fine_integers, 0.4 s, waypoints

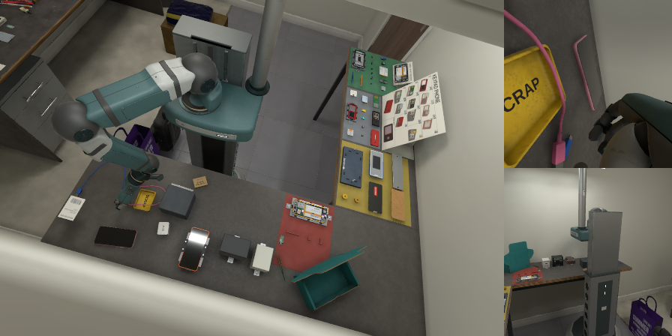R 352 -274 40, -1 -61 -79, 100 -3 0, 19, tips 17 23 107, 17 71 108, 6 43 74. Base. Camera 591 208 1102, -45 2 -89, -22 97 14
35220,-27369,3970,18660,18191,-6403,1857,1680,2350,10674,1706,7066,10751,622,4348,7398,0,0,0

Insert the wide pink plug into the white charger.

34965,-27581,-64,18747,18119,-6435,1871,1674,2343,10667,1702,7000,10753,620,4347,7407,0,0,1
